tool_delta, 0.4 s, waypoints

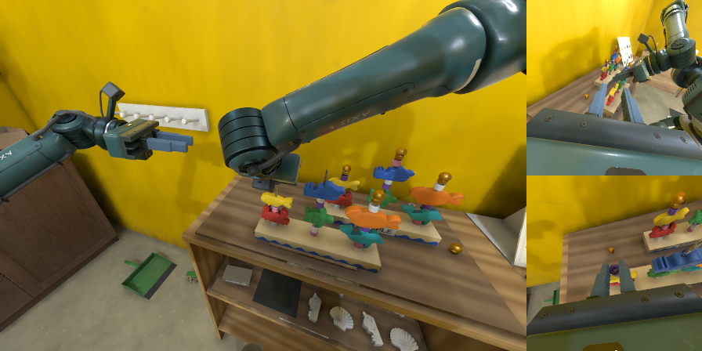R 33 215 347, 25 67 69, 94 -1 -33, 16. L -171 137 361, 99 16 4, 4 1 -100, 27. Base. Camera 409, 0 52 86, 100 0 0

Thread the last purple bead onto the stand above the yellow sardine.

R490500506500500500497 L500500500 B500500500
